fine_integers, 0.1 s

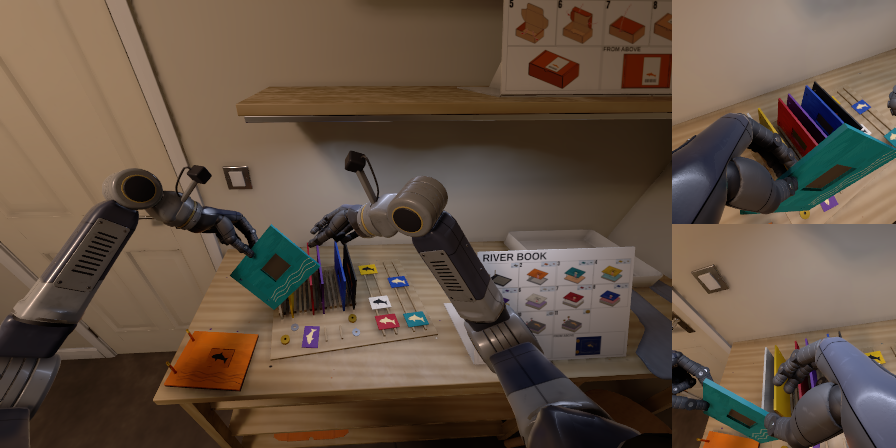R 523 -11 353, 6 78 -62, 95 -23 -21, 29, tips 15 25 125, 24 69 126, 6 69 125, -10 40 67, -22 39 60. L 550 138 307, -31 -51 -80, -95 24 21, 1, tips 15 -39 124, 25 -55 125, 7 -55 125, -10 -43 56, -22 -42 51. Base. Camera 122 -9 665, 82 -9 -57, -11 -99 0
52265,-1146,35337,-19137,-13529,-7224,2883,1503,2481,12453,2382,6878,12553,649,6851,12538,-1008,4012,6651,-2161,3905,6000,55036,13791,30704,16108,-19347,2746,80,1473,-3912,12387,2451,-5452,12515,717,-5533,12464,-995,-4298,5584,-2204,-4227,5079,0,0,0

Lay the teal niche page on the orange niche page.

51838,1293,33130,-19201,-12950,-7922,1990,1503,3181,12353,2382,6578,12453,649,6551,12438,-1008,4012,6551,-2141,3895,5975,55026,13785,30739,16095,-19337,2759,0,1603,-5614,11699,2201,-4509,12132,625,-4814,12142,-1007,-4322,5578,-2170,-4228,5069,9,-11,1
